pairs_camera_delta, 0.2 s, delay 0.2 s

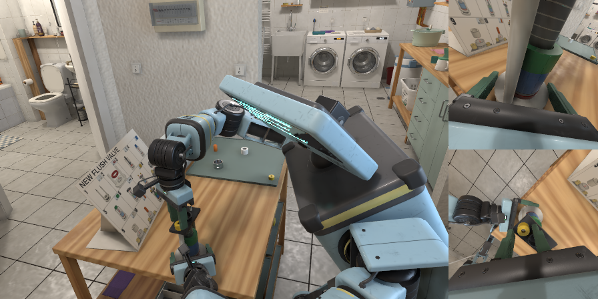R -125 195 815, 6 89 46, -66 -31 69, 36. L -105 322 929, -22 -14 97, 96 -18 20, 99. Base. Camera 1553, -6 -88 -47

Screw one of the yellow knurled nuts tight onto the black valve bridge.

R: position x=+0 y=+0 z=+0 rotation rx=-3.0 ry=-42.2 rz=-21.8 | L: position x=+1 y=+4 z=+2 rotation rx=-0.5 ry=+0.2 rz=+0.0 grip=-11 | base forward=+0 left=+0 turn_left=+0.0
